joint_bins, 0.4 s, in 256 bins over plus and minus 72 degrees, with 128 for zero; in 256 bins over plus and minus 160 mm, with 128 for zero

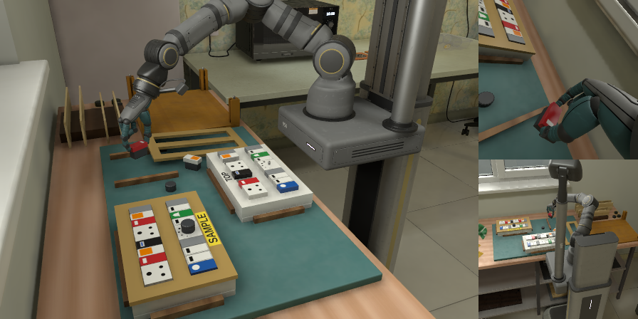R joints 41 55 60 86 -48 32 -2, 611 54 914, 0 0 -100, 88 48 0, 25, tips 13 13 105, 13 63 105, 6 38 53. Torso joints 537. Base. Camera 681 949 1321, -30 -83 -46, -94 34 0

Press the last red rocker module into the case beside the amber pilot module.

136 140 143 128 134 143 92 30 128 128 128 128 128 128 128 128 128 128 128 128 128
